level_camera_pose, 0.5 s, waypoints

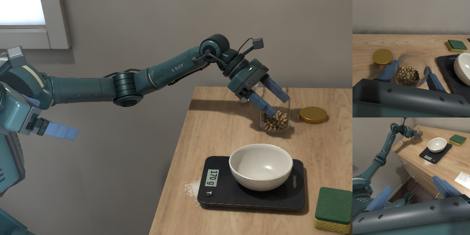R -253 430 761, 49 64 59, 70 12 -71, 110. L 202 614 1081, 69 58 -44, -53 0 -85, 71. Camera 1572, -4 50 86, 100 8 0
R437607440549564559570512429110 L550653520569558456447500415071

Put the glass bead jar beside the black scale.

L524651512569558456447500415055
